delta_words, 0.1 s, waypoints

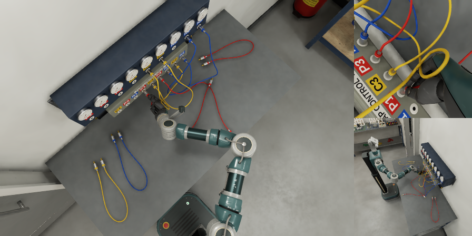R -129 1156 371, -68 1 73, 28 93 25, 0, tips 15 39 125, 21 54 125, 4 54 125, -11 40 67, -22 39 60. Base. Camera 1322, 0 97 22, 100 0 0

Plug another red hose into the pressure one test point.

R left 9 up 4 away 9 tipaway 0 close 1t499501497i500500500m501501500r500500500l500500500
